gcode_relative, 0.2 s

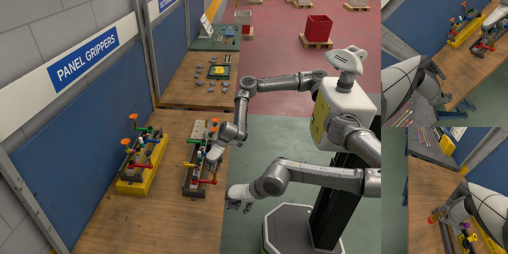R 622 221 172, 0 1 -100, 62 79 1, 0, tips 16 38 134, 18 61 136, 7 47 80, -11 43 71. L 502 552 333, 0 0 -100, -98 20 0, 26, tips 14 -21 134, 16 -80 136, 7 -47 80, -11 -44 71. Base. Camera 527 1151 1134, 18 -79 -58, -98 -19 -5

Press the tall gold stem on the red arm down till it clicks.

T1 G91 G1 X-0.1 Y0.0 Z-2.7
T1 M100 (thumb) 0.5 4.3 -0.9
T1 M100 (index) 0.2 -3.3 -0.6
T1 M100 (middle) 0.1 0.2 -2.3
T1 M100 (ring) 0.0 0.3 -1.3
T2 G91 G1 X0.0 Y0.0 Z0.0 A0.0 B0.0 C0.0 S26.3
